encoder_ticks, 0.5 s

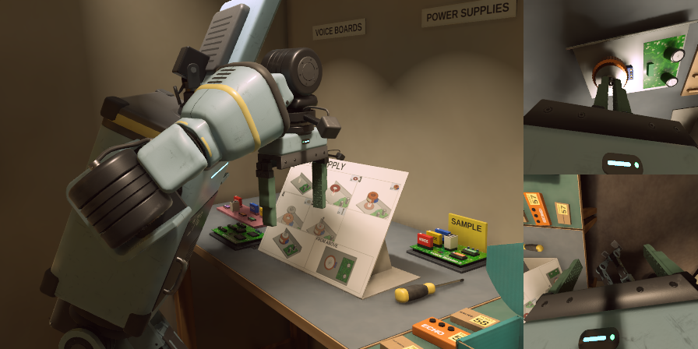R joints 149 72 -88 116 -65 115 -96, 368 -370 298, 0 0 -100, -57 -82 0, 110. L joints 122 97 -99 97 -91 88 -164, 358 614 66, 0 0 -100, 28 -96 0, 10. Torso joints 411. Base. Camera 444 -1173 518, -15 97 -20, 99 15 -5
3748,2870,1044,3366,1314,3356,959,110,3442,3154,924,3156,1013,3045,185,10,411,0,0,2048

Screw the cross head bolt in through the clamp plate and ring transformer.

3748,2870,1045,3366,1314,3357,960,110,3439,3154,927,3157,1014,3044,157,20,411,0,0,2048
